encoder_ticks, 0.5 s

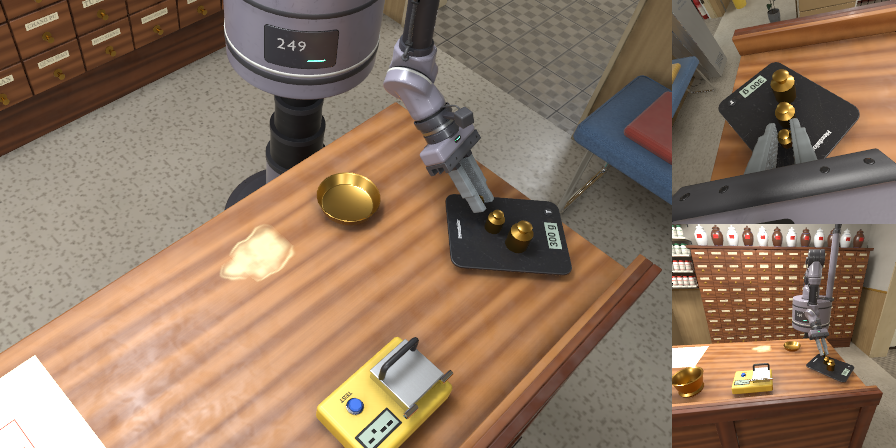R joints -31 63 114 142 51 -11, 465 346 920, 43 59 -68, 81 -59 0, 20. Torso joints 287. Camera 1257 14 1835, -62 6 -79, -1 100 8
1699,2762,3345,3662,2631,1918,20,287

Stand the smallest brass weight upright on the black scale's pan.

1701,2794,3325,3661,2643,1908,10,287
